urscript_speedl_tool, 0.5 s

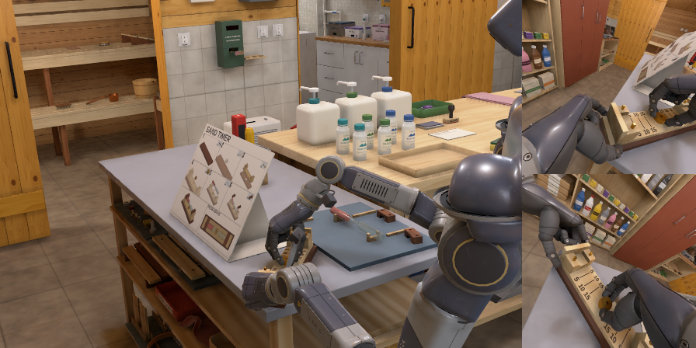R 32 645 1343, 1 100 0, -99 1 -12, 18, tips 15 30 124, 24 63 125, 6 62 125, -10 40 61, -21 40 55. L -11 667 1222, 24 64 73, 95 0 -32, 35, tips 15 -12 124, 15 -79 125, 6 -45 63, -10 -43 56, -22 -42 51. Base. Camera 1494, -1 31 95, 100 5 0

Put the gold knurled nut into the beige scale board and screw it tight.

speedl(in_tool([-0.001, 0.002, 0.000, 0.00, 0.01, 2.03]), a=5) # right
rq_move(246) # right
set_thumb([0.000, 0.000, 0.000]) # right
set_index([0.000, 0.000, 0.000]) # right
set_middle([0.000, 0.000, 0.000]) # right
set_ring([-0.001, 0.003, -0.006]) # right
set_little([-0.001, 0.002, -0.005]) # right
speedl(in_tool([0.000, 0.000, 0.000, 0.00, 0.00, 0.00]), a=5) # left
rq_move(203) # left
set_thumb([0.000, 0.000, 0.000]) # left
set_index([0.000, 0.000, 0.000]) # left
set_middle([0.000, 0.000, 0.000]) # left
set_ring([0.000, 0.000, 0.000]) # left
set_little([0.000, 0.000, 0.000]) # left
set_base([0.000, 0.000, 0.000])
